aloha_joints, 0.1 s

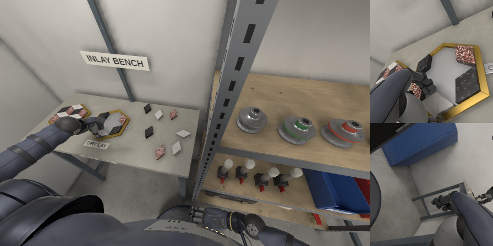R joints -7 49 -62 113 -109 23 82, 189 -60 708, 34 34 -88, -38 90 20, 96, tips 15 -12 123, 21 106 124, 4 106 125, -13 107 122, -28 104 102. L joints -28 66 12 106 34 -53 53, 428 536 854, 1 1 -100, -86 -51 -2, 49, tips 14 -14 125, 24 -78 125, 6 -79 126, -10 -41 62, -22 -40 56. Torso joints 736. Base. Camera 124 15 1440, 61 12 -79, 20 -98 0
[-0.494, 1.153, 0.214, 1.852, 0.598, -0.925, 0.932, 0.51, 0.014, -0.014, 0.125, 0.024, -0.078, 0.125, 0.006, -0.079, 0.126, -0.010, -0.041, 0.062, -0.022, -0.040, 0.056, -0.116, 0.859, -1.078, 1.973, -1.909, 0.394, 1.435, 1.00, 0.015, -0.012, 0.123, 0.021, 0.106, 0.124, 0.004, 0.106, 0.125, -0.013, 0.107, 0.122, -0.028, 0.104, 0.102, 0.736, 0.000, 0.000, 0.000]

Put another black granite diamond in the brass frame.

[-0.478, 1.156, 0.236, 1.907, 0.584, -1.021, 0.991, 0.50, 0.015, -0.015, 0.125, 0.024, -0.078, 0.125, 0.006, -0.078, 0.125, -0.010, -0.041, 0.064, -0.021, -0.040, 0.057, -0.115, 0.860, -1.078, 1.973, -1.908, 0.394, 1.434, 1.00, 0.015, -0.012, 0.123, 0.021, 0.106, 0.124, 0.004, 0.106, 0.125, -0.013, 0.107, 0.122, -0.028, 0.104, 0.102, 0.736, 0.000, 0.000, 0.000]
